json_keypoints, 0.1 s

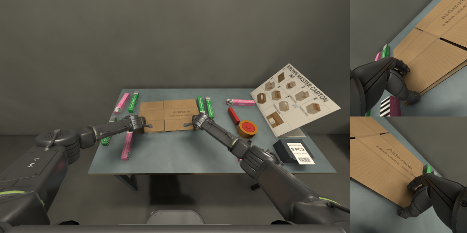R 624 -123 25, 2 0 -100, 100 -4 2, 59, tips 13 6 104, 18 74 105, 4 81 106, -10 74 102, -23 75 92. L 615 201 20, 1 0 -100, -100 -10 -1, 57, tips 12 -6 104, 18 -75 105, 3 -75 105, -10 -74 102, -23 -76 91. Base. Head 0 50. Camera 132 1 706, 64 0 -77, 0 -100 0
{"right": {"points": [622.0, -122.8, 145.1, 584.9, -121.7, 24.3, 663.8, -124.7, 25.9], "thumb": [12.8, 5.8, 104.3], "index": [17.5, 73.8, 105.4], "middle": [4.0, 80.8, 105.7], "ring": [-10.3, 73.6, 101.8], "little": [-23.2, 75.3, 91.6]}, "left": {"points": [613.7, 201.5, 140.4, 576.7, 197.7, 20.0, 653.1, 205.1, 20.7], "thumb": [12.3, -5.6, 104.3], "index": [17.7, -74.8, 104.9], "middle": [3.4, -75.1, 105.0], "ring": [-10.4, -74.0, 102.2], "little": [-23.4, -75.6, 91.4]}, "base": [0.0, 0.0, 0.000], "head": [-0.001, 0.871]}

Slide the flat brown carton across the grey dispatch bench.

{"right": {"points": [586.3, -124.7, 142.4, 549.2, -123.4, 22.1, 624.9, -126.3, 22.6], "thumb": [12.8, 5.2, 104.3], "index": [17.3, 73.7, 105.4], "middle": [3.0, 73.8, 105.7], "ring": [-10.3, 73.8, 101.8], "little": [-23.2, 75.3, 91.9]}, "left": {"points": [579.2, 199.9, 139.6, 542.0, 196.1, 19.4, 617.5, 203.3, 19.7], "thumb": [12.4, -5.0, 105.0], "index": [18.1, -73.3, 105.9], "middle": [3.5, -72.6, 105.1], "ring": [-10.4, -73.1, 102.2], "little": [-23.4, -75.4, 91.5]}}
